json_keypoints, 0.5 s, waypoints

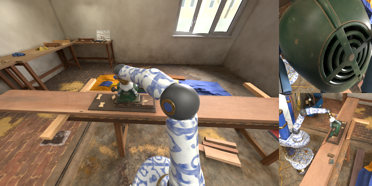R 584 249 227, 50 -3 -87, 41 -87 26, 140, tips 0 -82 145, 75 40 142, -59 32 149. Base. Head 1 39. Camera 26 155 660, 77 2 -63, 2 -100 0
{"arm": {"points": [523.9, 252.2, 331.5, 550.9, 318.9, 206.3, 616.3, 178.8, 248.5], "thumb": [0.0, -81.8, 145.4], "index": [75.3, 39.6, 142.1], "middle": [-59.3, 32.3, 149.0]}, "base": [0.0, 0.0, 0.000], "head": [0.025, 0.685]}

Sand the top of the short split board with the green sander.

{"arm": {"points": [524.3, 282.0, 331.3, 556.3, 344.2, 209.4, 614.6, 215.3, 246.8], "thumb": [-2.0, -44.7, 151.3], "index": [24.3, 12.8, 148.1], "middle": [-9.8, 12.3, 144.0]}, "base": [-0.1, -0.4, -0.002], "head": [0.022, 0.683]}
